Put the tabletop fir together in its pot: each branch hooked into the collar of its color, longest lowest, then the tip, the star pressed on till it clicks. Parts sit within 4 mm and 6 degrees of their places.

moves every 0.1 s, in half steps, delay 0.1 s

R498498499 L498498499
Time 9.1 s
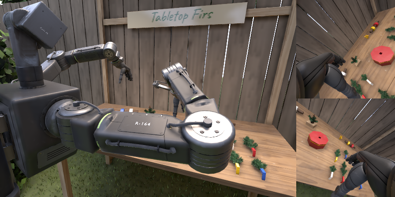C517 R534566413500600500559500580080t513490603i518589604m503590605r489590602l476588586e529544322 L466546495500600500441500419081t513510603i518411604m503410605r489410602l476412586e377516479

hold
Li501500500r500509501l500502501
Lm501500500r500536496l502520506
L496500498i502500500m502500500r502554473l505545497
Lr502545457l506552474
Lr502522461l504534460
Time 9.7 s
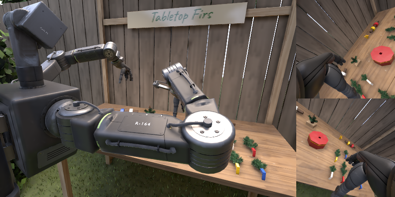C517 R534566413500600500559500580080t513490603i518589604m503590605r489590602l476588586e529544322 L466546495500600500441500420081t513510603i519411604m505410605r490456589l479445590e377516479

Lr501504479l502512467
Ll500501487
Ll501500498
Lr500499497l500499498
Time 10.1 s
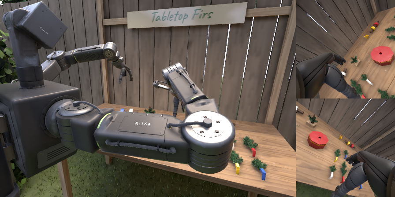C517 R534566413500600500559500580080t513490603i518589604m503590605r489590602l476588586e529544322 L466546495500600500441500420081t513511603i520411604m505410605r492467558l482468553e377516479

Ri501500500r500491501l500498501
Rm501500500r500464495l502480506 Lr500500498
Ri502500500m502500500r502446473l505455497 Lr500500499
Rr502455456l506448474
Rl504466460
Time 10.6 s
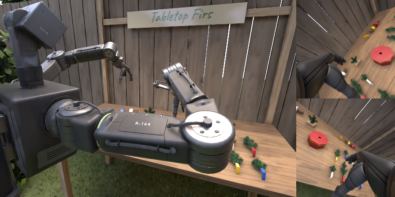C517 R534566413500600500559500580080t513490603i519589604m505590605r490544589l479555590e529544322 L466546495500600500441500420081t513511603i520411604m505410605r492466556l482467550e377516479

Rr501496480l502488467
Rl500499487
Ri500499500r500501495l500501495
R508508501t500506501i500491501m500494500
